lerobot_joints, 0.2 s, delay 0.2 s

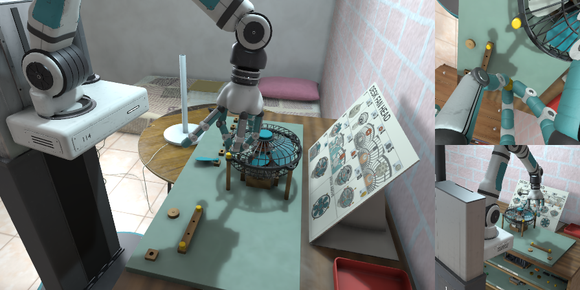R joints -12 17 111 -12 59 41, 515 51 202, -8 -19 -98, 92 -38 0, 8, tips 0 -10 144, 112 -37 130, 8 10 145, -7 11 145, -111 -36 131. Torso joints 674. Base. Camera 731 -505 567, -35 78 -52, 91 41 0
{"j1.pos": -11.7, "j2.pos": 17.1, "j3.pos": 111.0, "j4.pos": -11.6, "j5.pos": 59.1, "j6.pos": 40.8, "grip.pos": 5, "thumb_x.pos": 0.0, "thumb_y.pos": -9.6, "thumb_z.pos": 143.7, "index_x.pos": 111.9, "index_y.pos": -36.6, "index_z.pos": 129.6, "middle_x.pos": 8.1, "middle_y.pos": 10.0, "middle_z.pos": 145.0, "ring_x.pos": -7.4, "ring_y.pos": 10.7, "ring_z.pos": 145.4, "little_x.pos": -111.2, "little_y.pos": -36.0, "little_z.pos": 130.8, "t1.pos": 673.9, "forward.pos": 0.0, "left.pos": 0.0, "turn_left.pos": 0.0}

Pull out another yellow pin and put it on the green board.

{"j1.pos": -0.6, "j2.pos": 13.5, "j3.pos": 119.4, "j4.pos": -13.9, "j5.pos": 54.1, "j6.pos": 34.3, "grip.pos": 11, "thumb_x.pos": 0.0, "thumb_y.pos": 18.3, "thumb_z.pos": 119.7, "index_x.pos": 111.9, "index_y.pos": -36.6, "index_z.pos": 129.6, "middle_x.pos": -9.1, "middle_y.pos": -12.7, "middle_z.pos": 123.3, "ring_x.pos": 9.4, "ring_y.pos": -13.4, "ring_z.pos": 122.6, "little_x.pos": -111.3, "little_y.pos": -35.9, "little_z.pos": 131.0, "t1.pos": 673.9, "forward.pos": 0.0, "left.pos": 0.2, "turn_left.pos": 0.0}
